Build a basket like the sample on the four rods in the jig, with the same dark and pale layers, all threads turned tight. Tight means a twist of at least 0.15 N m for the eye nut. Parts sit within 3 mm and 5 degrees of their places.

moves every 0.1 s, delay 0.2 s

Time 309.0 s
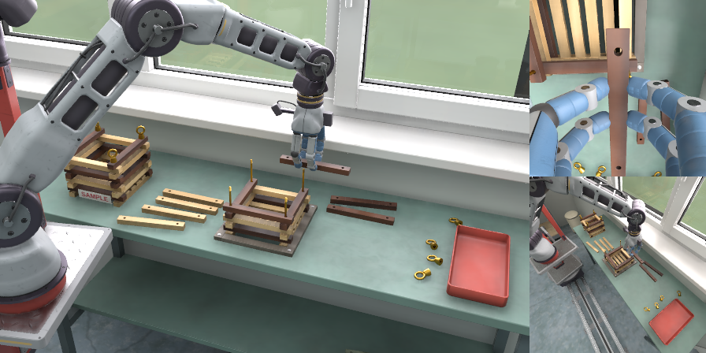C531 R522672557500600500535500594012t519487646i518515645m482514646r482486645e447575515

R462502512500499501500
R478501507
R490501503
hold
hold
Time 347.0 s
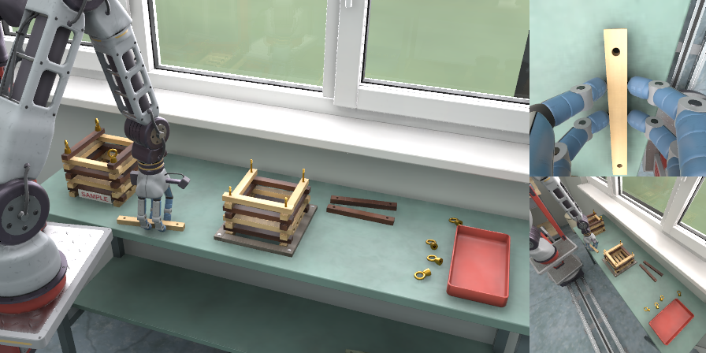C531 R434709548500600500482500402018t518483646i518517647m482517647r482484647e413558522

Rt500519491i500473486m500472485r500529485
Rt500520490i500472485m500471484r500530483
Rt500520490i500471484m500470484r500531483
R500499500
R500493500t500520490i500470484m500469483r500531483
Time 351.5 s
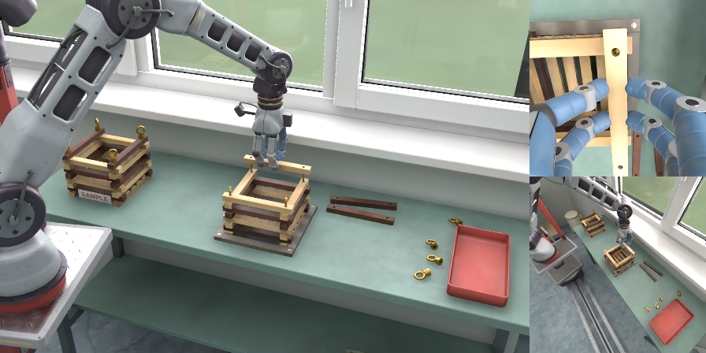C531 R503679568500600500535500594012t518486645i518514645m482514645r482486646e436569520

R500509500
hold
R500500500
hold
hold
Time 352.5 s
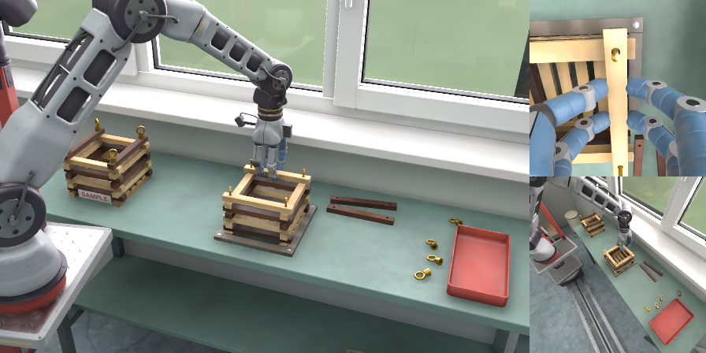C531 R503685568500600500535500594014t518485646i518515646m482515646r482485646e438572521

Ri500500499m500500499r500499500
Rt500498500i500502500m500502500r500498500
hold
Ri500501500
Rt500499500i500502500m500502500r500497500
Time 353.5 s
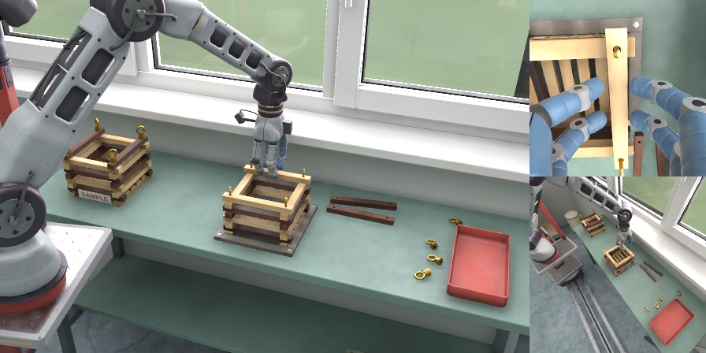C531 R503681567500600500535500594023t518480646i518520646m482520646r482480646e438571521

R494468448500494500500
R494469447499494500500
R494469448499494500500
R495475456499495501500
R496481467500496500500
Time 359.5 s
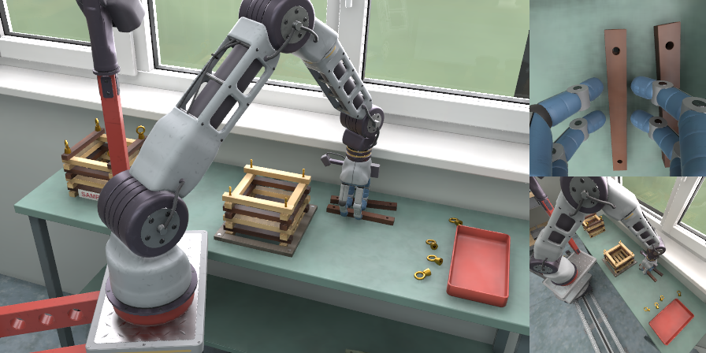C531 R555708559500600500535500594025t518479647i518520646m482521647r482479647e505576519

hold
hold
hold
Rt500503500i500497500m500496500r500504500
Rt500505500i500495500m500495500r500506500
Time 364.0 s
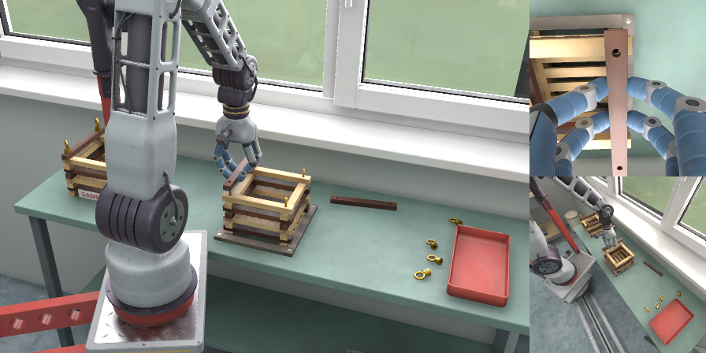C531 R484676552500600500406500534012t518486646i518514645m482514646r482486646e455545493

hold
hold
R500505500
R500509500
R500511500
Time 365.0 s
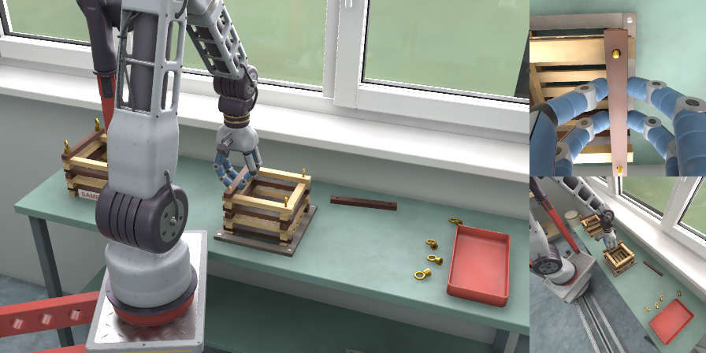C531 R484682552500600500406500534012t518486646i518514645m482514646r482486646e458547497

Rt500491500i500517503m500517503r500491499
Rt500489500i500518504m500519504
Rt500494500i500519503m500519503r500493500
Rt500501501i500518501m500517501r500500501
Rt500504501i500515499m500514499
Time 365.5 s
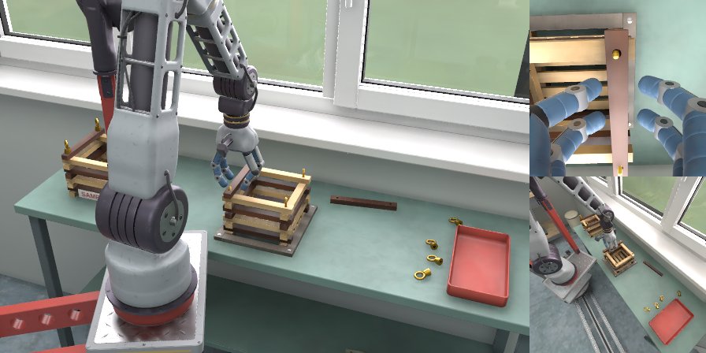C531 R484682552500600500406500534037t518477646i518530649m482530649r482479645e458547497

Rt500504501i500514498m500513498r500503501
Ri500512498m500512497
Rm500509498
hold
hold
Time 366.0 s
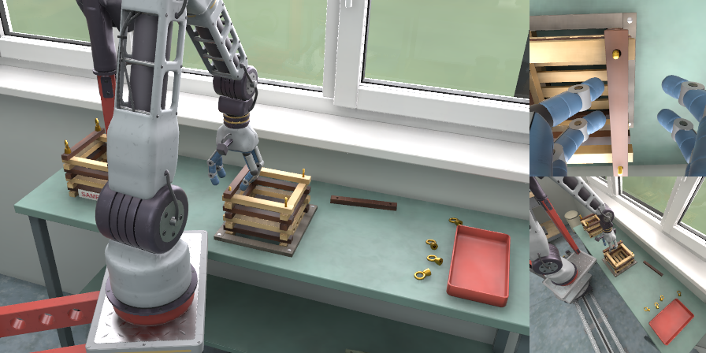C531 R484682552500600500406500534054t518481647i518551647m482550647r482480646e458547497

R502491500
R507484501500503500500
R525485502500513500500
R545494505499524500500
R560499505499531500500
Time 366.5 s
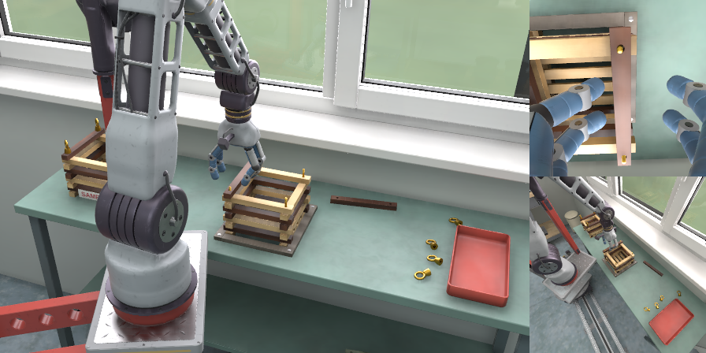C531 R486678552500600500407500537057t518481647i518554647m482554647r482480646e457546495

R564500505500533500500
R565500505500534500500
R564502506500534500500
R564507506500534499500
R562514505500535499500
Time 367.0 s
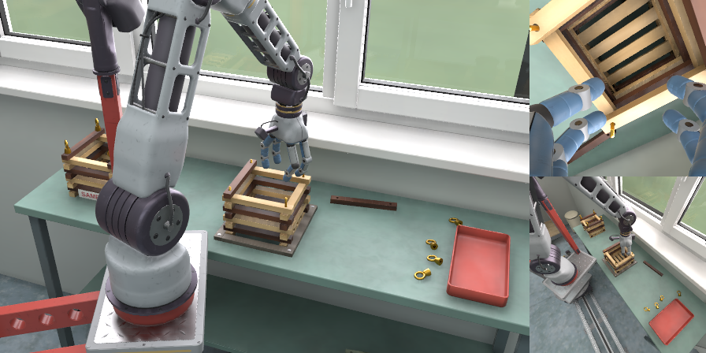C531 R516677555499600500441500580057t518481647i518554647m482554647r482480646e469550501

R558524505500535499500
R554532505500535499500
R549537506500532499500
R543537508500528500500
R530529513500519500500
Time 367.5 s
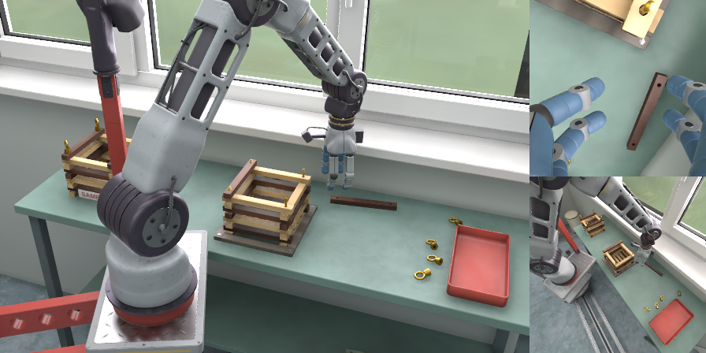C531 R546687557500600500498500600057t518481647i518554647m482554647r482480646e490561510

R518518515500509499500
R507507511
hold
R500500501
hold
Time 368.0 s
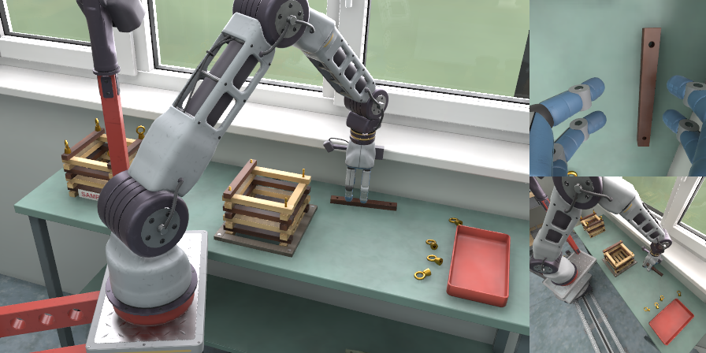C531 R557698562500600500520500598057t518481647i518554647m482554647r482480646e502573518

hold
R500510502500501500500
R500519504
R500522504
R500516502
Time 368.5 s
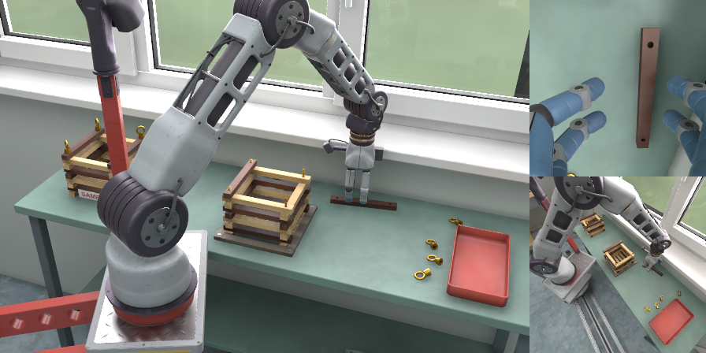C531 R557700563500600500521500598057t518481647i518554647m482554647r482480646e503573518

R501513501
R501511501
R500509500
R500507500
R500504500
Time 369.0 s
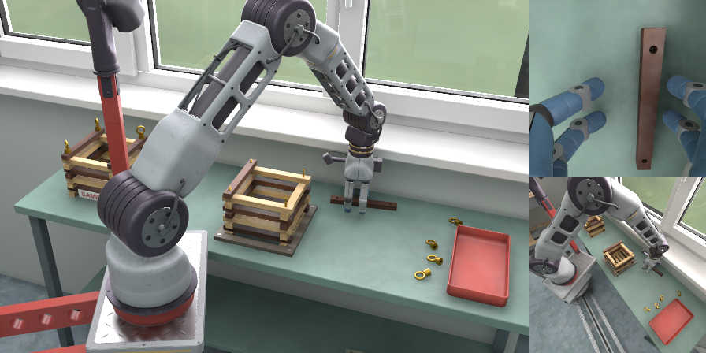C531 R558708564500600500521500598057t518481647i518554647m482554647r482480646e506578522

hold
hold
Ri500490500m500490500
Ri500481500m500481500
Ri500482500
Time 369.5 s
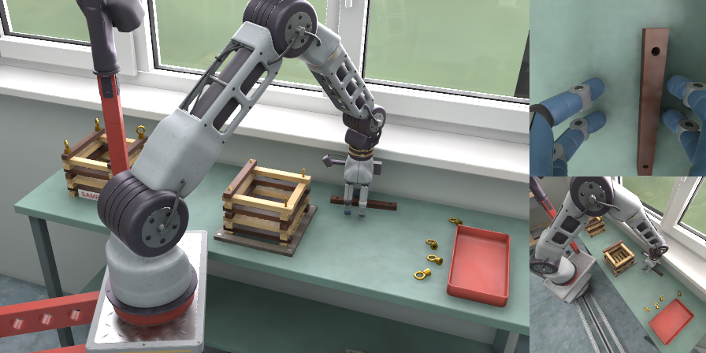C531 R558709564500600500521500598057t518481647i518554647m482554647r482480646e507579522

Ri500484500m500485500
Ri500486500m500487500
Ri500487500m500487500
Ri500487500m500487500
Ri500487499
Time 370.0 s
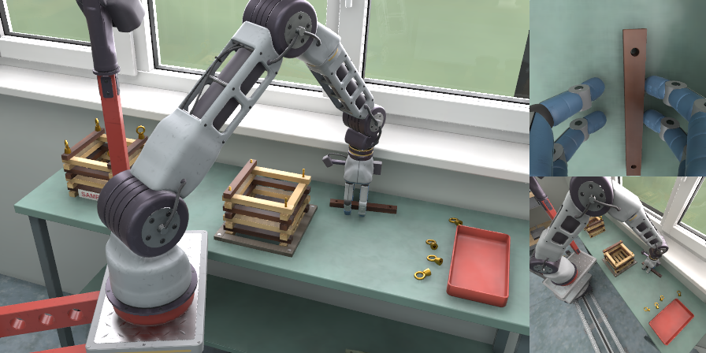C531 R558709564500600500521500598034t518481647i518530647m482531647r482480646e507579522

Ri500487499
Ri500488498m500497499
Ri500499500m500496500
Ri500504500m500497499
Ri500511501m500499500
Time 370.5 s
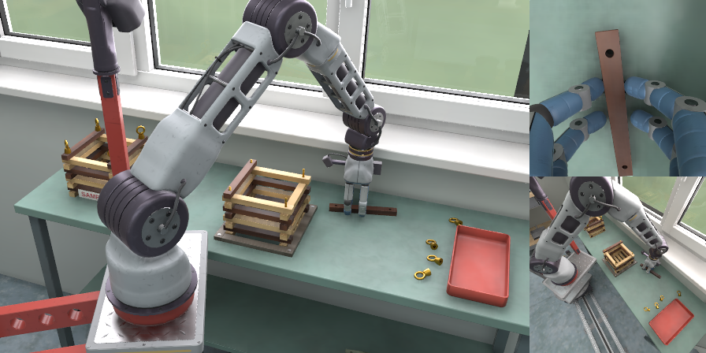C531 R558709564500600500521500598016t518481647i518513646m482520647r482480646e507579522

Ri500501500m500498500r500503500
Ri500501500m500496500r500504500
R500499500i500499500
R500498500i500501500m500497500r500504500
R499494499t500513495i500483493m500484493r500516493
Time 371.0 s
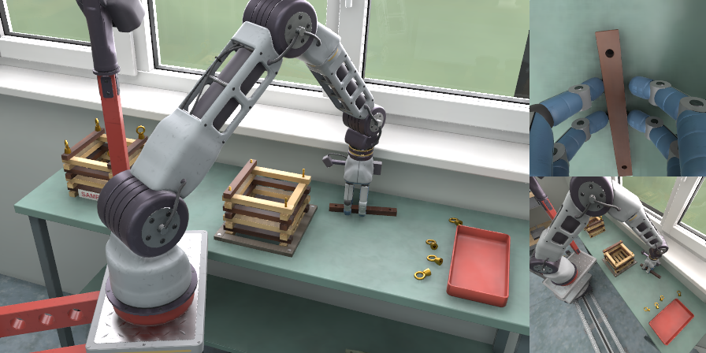C531 R558709564500600500521500598022t518481647i518518646m482517646r482482646e507579522

R499488497t500525489i500466483m500468482r500532483
R496479492500498500500t500531482i500458472m500458470r500541471
R490472484500494500500t500527484i500463476m500460473r500539474
R481468478500484500500t500526485i500465478m500462475r500538476
R472469477500470500500t500525486i500465479m500463476r500537477
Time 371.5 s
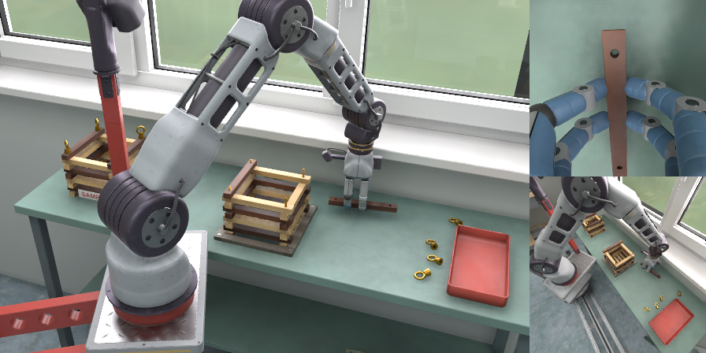C531 R557703562500600500519500598011t518486645i518513644m482513645r482486645e505576520

R465472478500460500500
R463473478499457500500
R463473477499457500500
R463473478500457500500
R463473478500457500500
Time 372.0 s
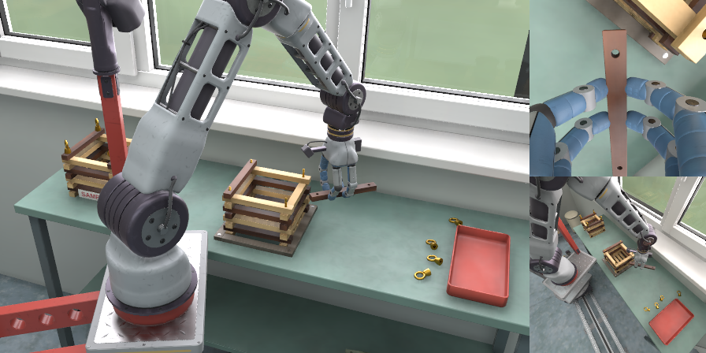C531 R541688550501600500462500592011t518486645i518513644m482513645r482486645e491561509

R464473479499457500500
R468476481499462500500
R476482485499471501500
R485489491500482501500
R493495496500491501500
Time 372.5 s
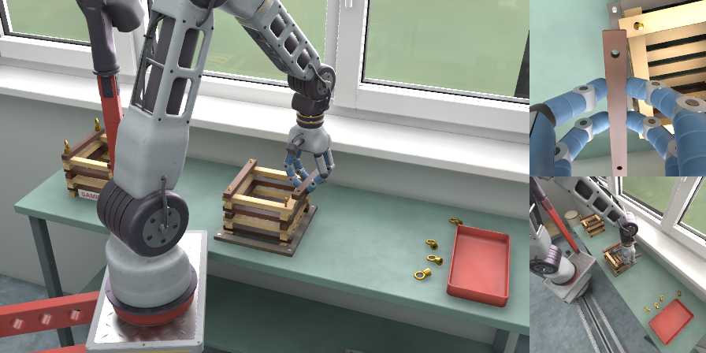C531 R523675540501600500411501545011t518486645i518513644m482513645r482486645e472549495

hold
hold
hold
R494501503500501500500
R488501505
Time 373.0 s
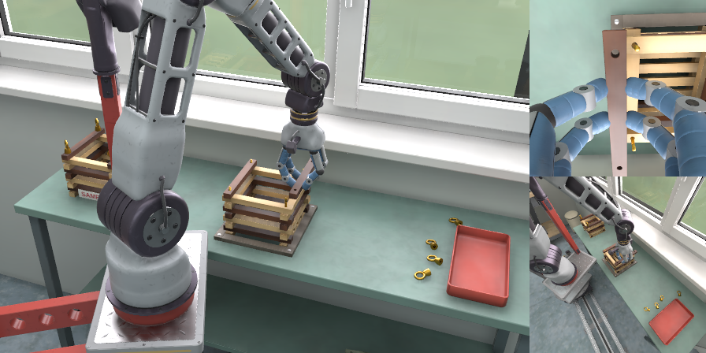C531 R521673538500600500406500534011t518486645i518513644m482513645r482486645e468547492

R486502505
R490502504
R495504502
R499505501
R500508500
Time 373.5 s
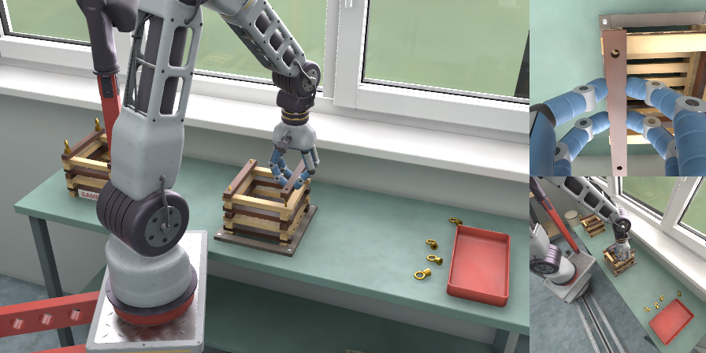C531 R516674540500600500406500535011t518486645i518513644m482513645r482486645e467547492

R500508500
R500506499
hold
hold
hold
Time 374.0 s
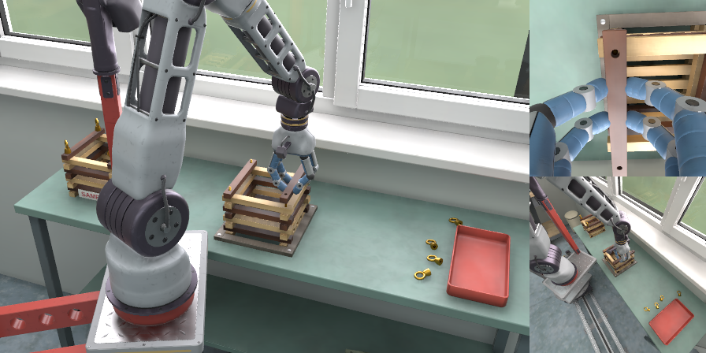C531 R516677540500600500406500535011t518486645i518513644m482513645r482486645e468548494

R500505501
R500509500
R500511500
R500509500
R500506500
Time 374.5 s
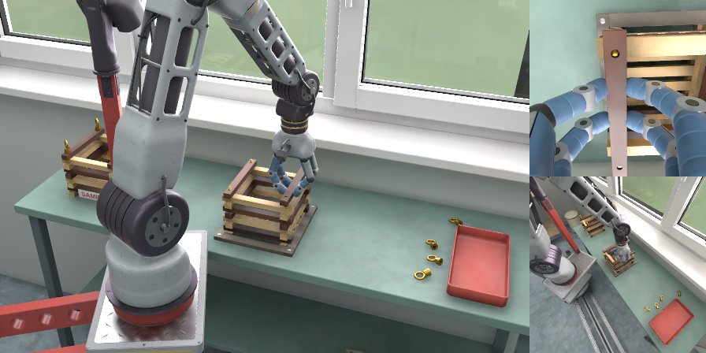C531 R516680540500600500406500535011t518486645i518513644m482513645r482486645e469548495

hold
hold
R500500500
hold
Rt500513494i500481491m500479490r500520491
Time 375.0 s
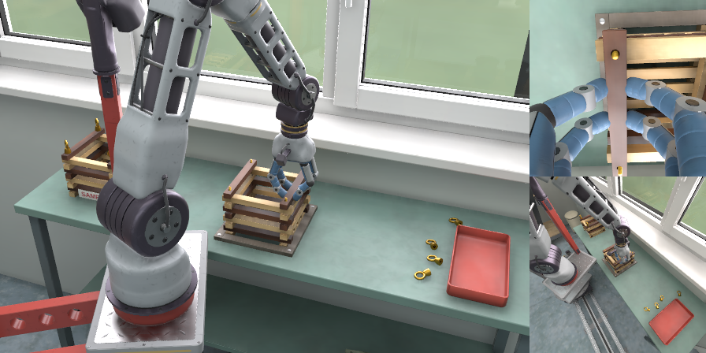C531 R516682540500600500406500535011t518486645i518513644m482513645r482486645e471549496

Rt500501500i500499500m500499500r500501500
Rt500499500i500501500m500501500r500499500
hold
Rt500500499
Rt500500499i500500499m500500499r500500499
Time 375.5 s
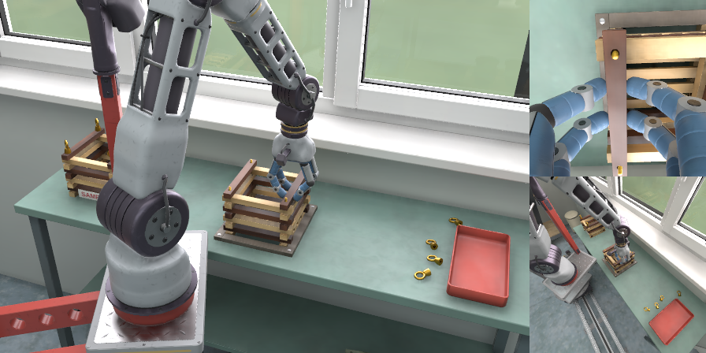C531 R516682540500600500406500535016t518484645i518515645m482515646r482484646e471549496

Rt500499500i500501500m500501500r500499500
Rt500499500
R501495500
R502485499
R513480492500504500500t500501500
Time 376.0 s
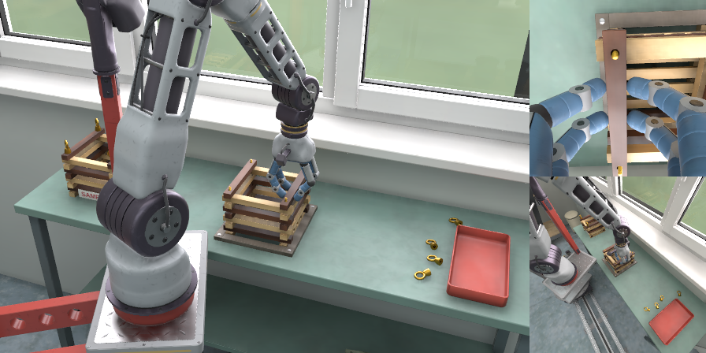C531 R516682540500600500406500535018t518482645i518516645m482516646r482483645e471549496

R533485481499512500500i500501500m500502500r500499500
R550494471499519500500t500499501i500503501m500503501r500498501
R557500467499521500500t500497501i500504501m500503501r500497501
R559505465499521500500t500497501m500503501
R559510465499521500500i500502501
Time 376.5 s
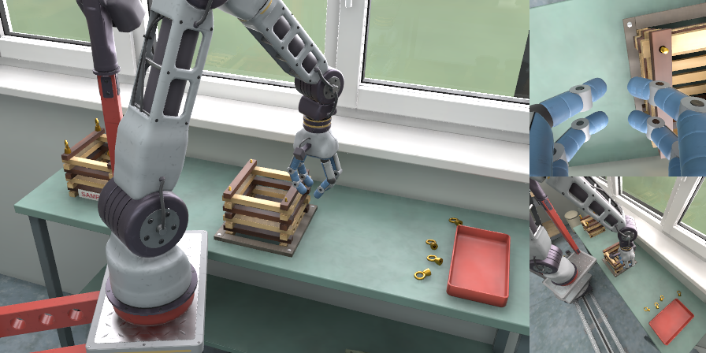C531 R530675532500600500414500551019t518482646i518518645m482518646r482482646e472548492

R558516466499521500500
R557521467499521500500i500501501
R556526468499521500500t500499500r500499500
R554529468499521500500
R553530469499521500500
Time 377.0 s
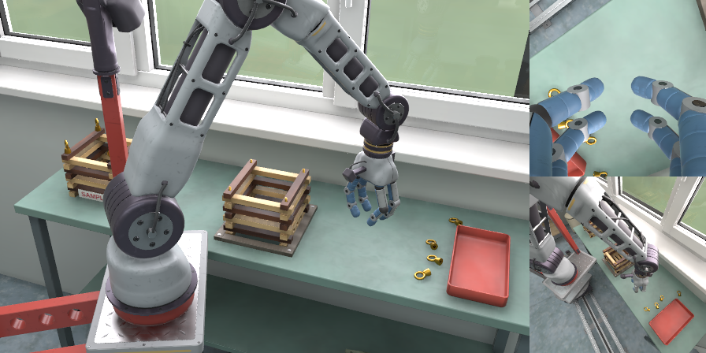C531 R559682514498600499438500579025t518480646i518521647m482520647r482480646e492556490

R551531470499521500500
R541530476499517500500
R524528486
R509520495
R502510499500500499500
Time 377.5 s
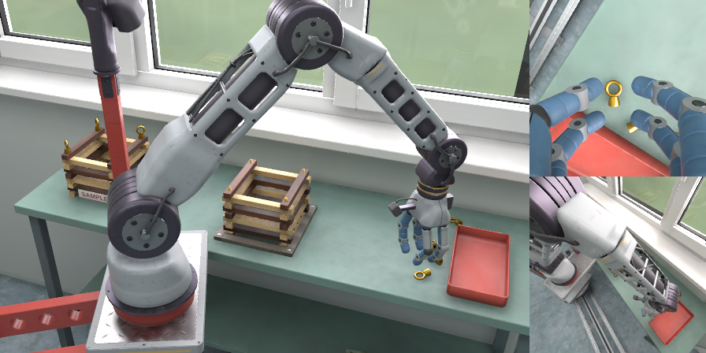C531 R583697500496600499467500595026t518479646i518521647m482520647r482479646e515570486

hold
hold
R500509502500499500500
R500518503500498500500
R500521502
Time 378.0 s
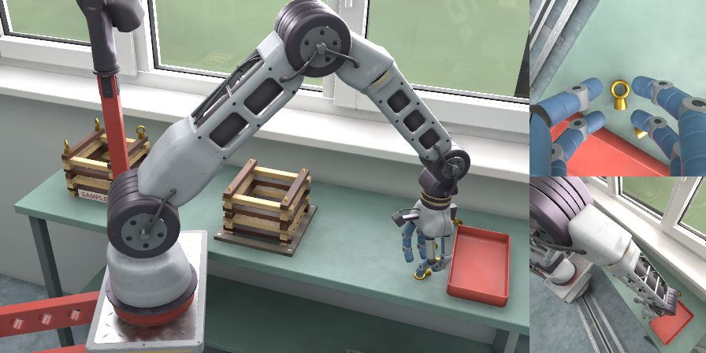C531 R584701499497600499468500595026t518479646i518521647m482520647r482479646e519574486

R499515501
R500510500
R500508500
hold
hold
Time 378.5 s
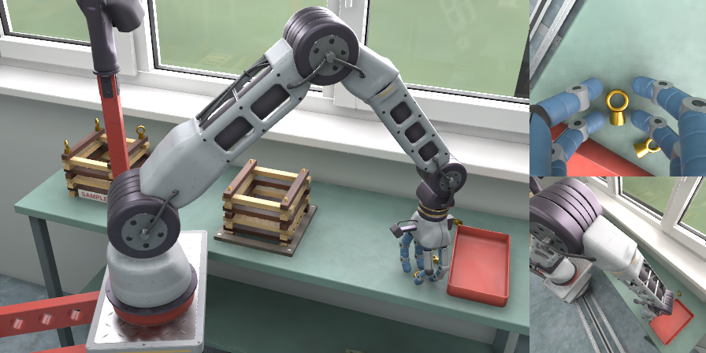C531 R584709500497600498466500594026t518479646i518521647m482520647r482479646e522578488

Rt500501501i500498500m500499501r500501501
Rt500504500i500494499m500496500r500504500
hold
Rt500505500i500495500m500495500r500505500
Rt500505500i500496500m500495500r500505500
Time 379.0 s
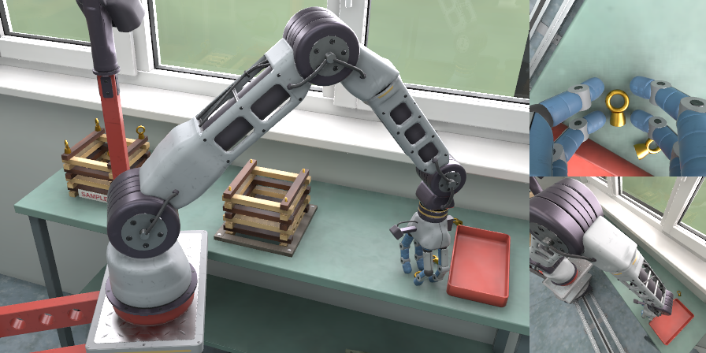C531 R584709500497600499466500594021t518481647i518518647m482520647r482480647e522578487

Ri500496500m500495500
Rt500505500i500495500m500495500r500505500
Rt500505500i500495500m500495500r500505500
Rt500505500i500496500m500499500r500499500
Rt500505500i500495500m500500499r500499500
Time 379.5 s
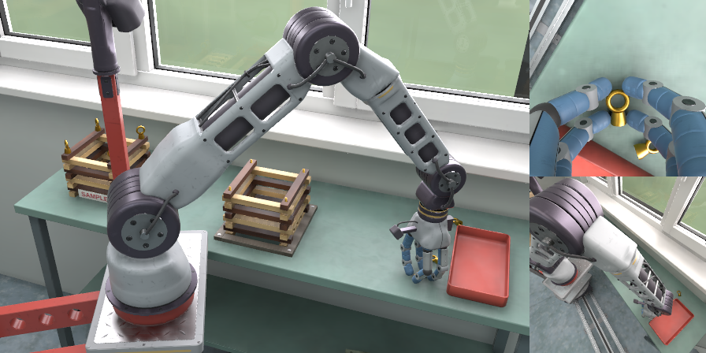C531 R584709500497600499466500594007t518488647i518512646m482516647r482485647e522578487

Rt500505500i500495500
Rt500502500i500498500m500499500r500501500
Rt500502498i500496497m500493498r500506498
Ri500496497m500494498
Rt500504498i500494497m500491498r500508498
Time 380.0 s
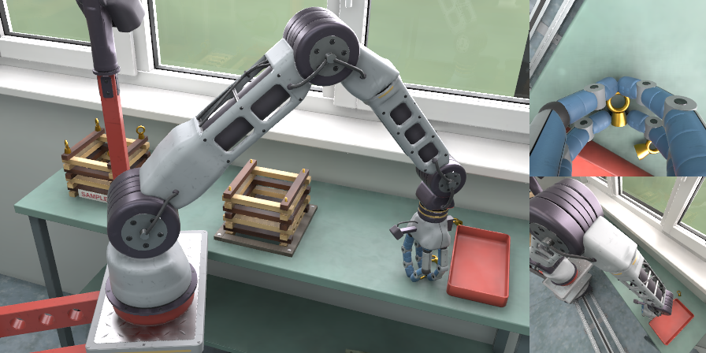C531 R584709500497600499466500594000t518493647i518507647m482516646r482485646e522578487

R500499500t500502499i500497499m500495499r500505499
R500497500r500504499
R500493500
R500489500
R500482501499503503500
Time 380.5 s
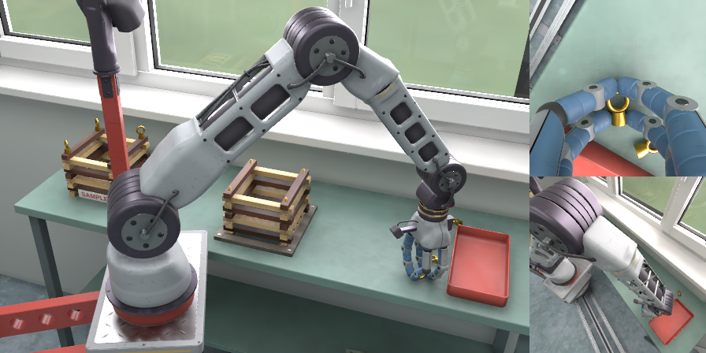C531 R584709500497600499466500594000t518493646i518507646m482515647r482486646e522578487

R497478503498507509500
R483480510495513519500
R467488517494517529500
R458495522494519534500
R456498522497520536500
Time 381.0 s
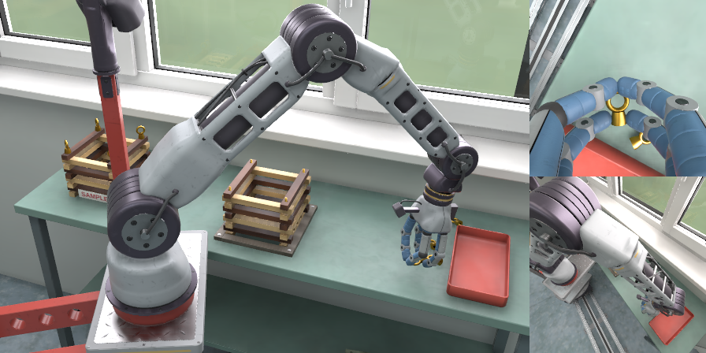C531 R579700502479598496478500598000t518493646i518507646m482515647r482486646e521577488

R456499521499520537500
R457501518502521537500
R465507514505521537500
R474513510507520535500
R488520505507516529500
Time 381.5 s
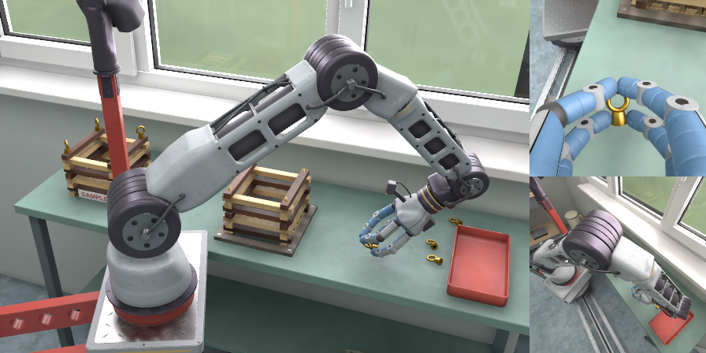C531 R556698513427568510514500599000t518493646i518507646m482515647r482486646e532591492

R497521501506512522500
R501517498504507512500
R501510499502503505500
R502505499
R504505498
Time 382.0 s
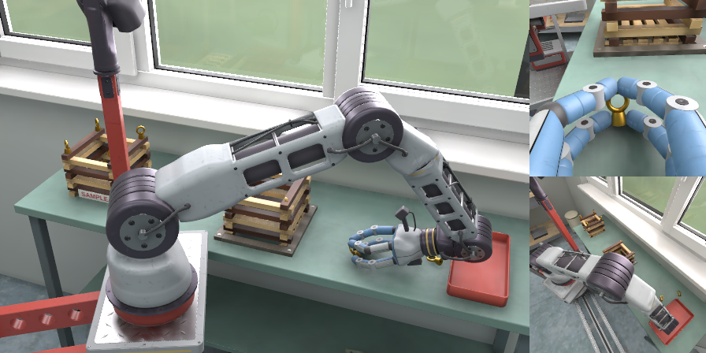C531 R551705515412535532534500594000t518493646i518507646m482515647r482486646e544613486

R503504498
R503503499t500504498i500494497m500492497r500507497
Rt500508496i500488494m500485494r500514494
Rt500510495i500485492m500481492r500518492
hold
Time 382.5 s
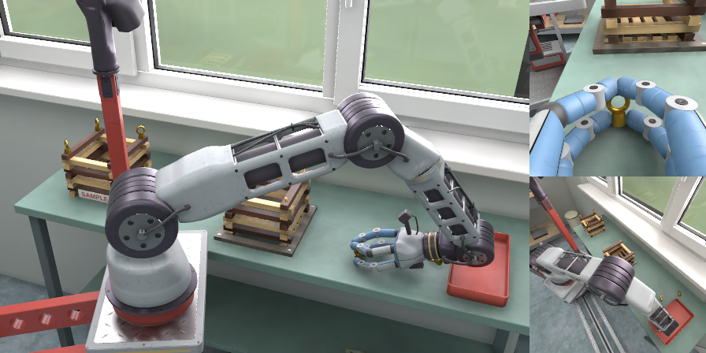C531 R553706515412534532535500594000t518495645i518505645m482515647r482486646e545616486

hold
Rt500507496i500489494m500484493r500514494
Rt500497500i500500499m500493497r500504498
Rt500486502i500514502m500504500r500493501
Rt500483502i500519502m500508500r500490501
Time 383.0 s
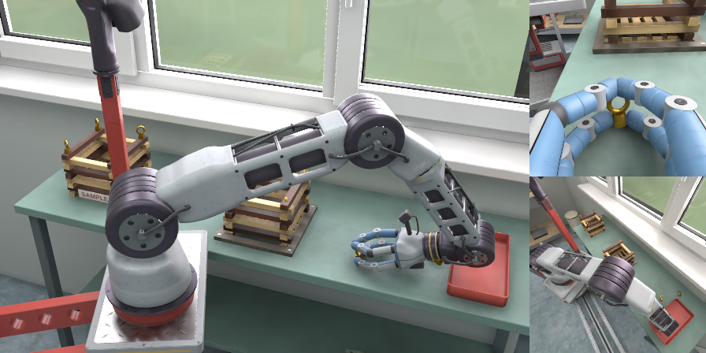C531 R553706515412533533535500594000t518495645i518504644m482515646r482488645e545616486

Rm500510500r500489501
Rm500510501r500491501
Rm500510502r500493501
Rt500499500m500510502
Rm500510502r500495500
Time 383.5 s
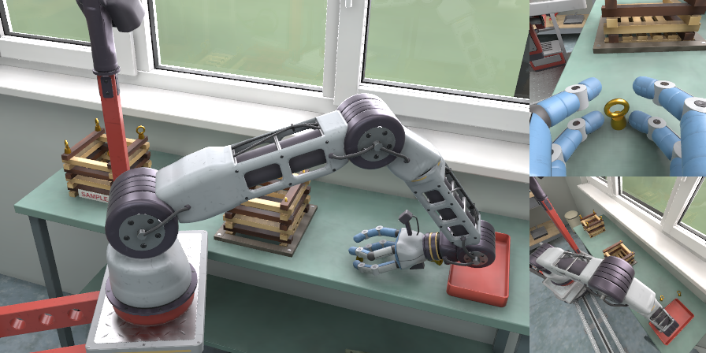C531 R553706515412534533535500594029t518478647i518523646m482519645r482477646e545616485

R500501500m500510502
R503498499m500509502r500496501
R508494497r500498501
R509486497497500492500m500501501r500501501
R504478499492500478500m500495500r500504500
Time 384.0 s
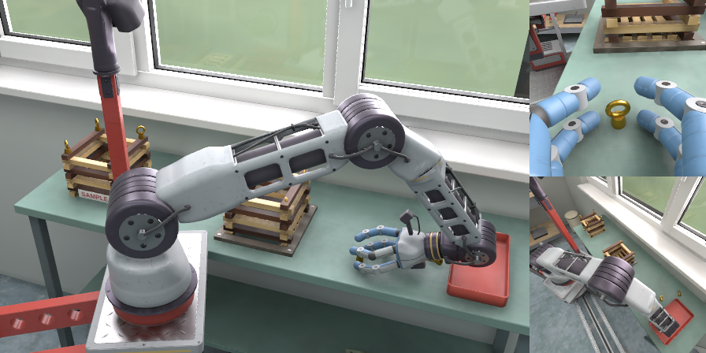C531 R554706514412534532535500594030t518477647i518523646m482528647r482473647e545616485

R496474502493492467500m500494499
R490480502497478462500m500495499
R488490501502464463500
R489495499505455468500
R492500498507450472500
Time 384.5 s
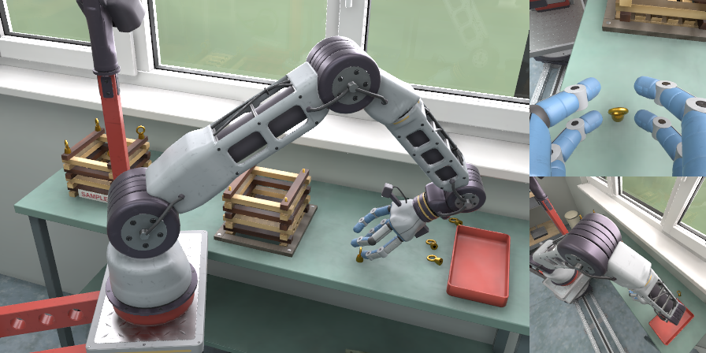C531 R554698514432572515515494599030t518477647i518523646m482524647r482476647e532591489

R493501498507449475500
R494503497507449476500
R495506497508449478500
R498509497508455482500
R500513497507465489500
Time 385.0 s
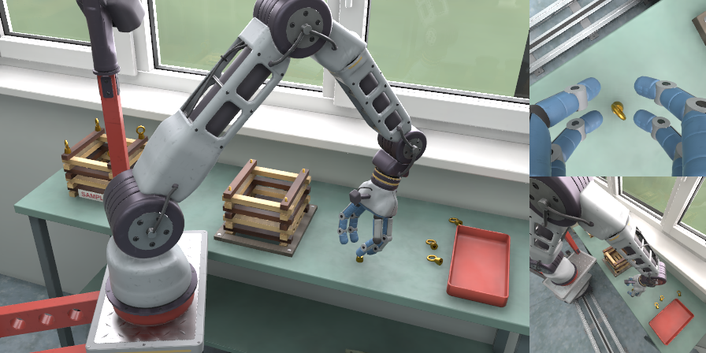C531 R551699512475595484431494572030t518477647i518523646m482524647r482476647e511570497

R501512498505478495500
R501507499503490498500
hold
hold
hold
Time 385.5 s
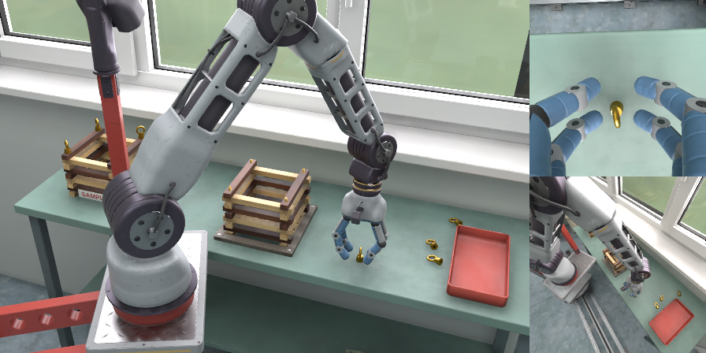C531 R552704511495599487406500535030t518477647i518523646m482524647r482476647e504565497

R502503500500492500500t500504500i500497501m500496500r500505500
R503506500500484500500t500506500i500496501m500495500r500506500
R503505500500486500500i500495500m500495500r500506500
Rt500504500i500494500m500495500r500505500
Rt500504499i500493498m500494499r500506498
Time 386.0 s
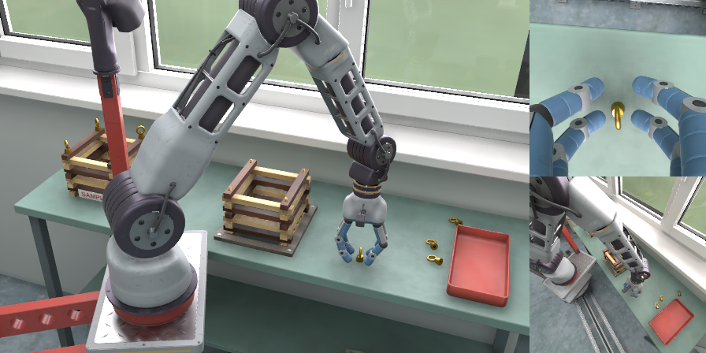C531 R552705511497599487402500522024t518481647i518521647m482520647r482480647e505565497

Rt500510496i500485495m500486495r500515494
Rt500501500i500499500m500499500r500501500
Rt500494501i500506501m500489498r500510498
Rm500493499
hold
